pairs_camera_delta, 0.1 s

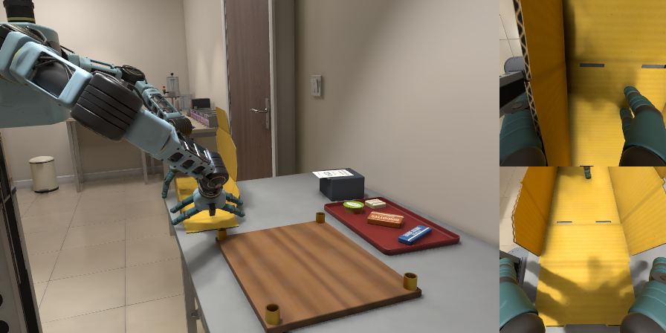R -117 135 1063, -13 57 81, 97 -9 22, 112, tips 19 -93 114, 19 94 113, -19 92 114, -19 -94 113. L -230 86 1311, 3 97 23, 97 -9 23, 112, tips 19 66 131, 19 -66 131, -19 -67 131, -19 66 131. Base. Camera 401, -4 -97 -24

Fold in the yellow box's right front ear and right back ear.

R: position x=+1 y=+0 z=+1 rotation rx=+0.1 ry=+2.9 rz=+0.8 thumb thumb_x=+0 thumb_y=-1 thumb_z=-1 index index_x=+0 index_y=+0 index_z=+0 middle middle_x=+0 middle_y=+2 middle_z=-2 ring ring_x=+0 ring_y=-1 ring_z=-1 | L: position x=-1 y=+9 z=+3 rotation rx=-0.4 ry=-0.5 rz=+2.5 thumb thumb_x=+0 thumb_y=-2 thumb_z=+1 index index_x=+0 index_y=+0 index_z=+0 middle middle_x=+0 middle_y=+1 middle_z=+0 ring ring_x=+0 ring_y=-1 ring_z=+0 | base forward=+0 left=+0 turn_left=+0.0
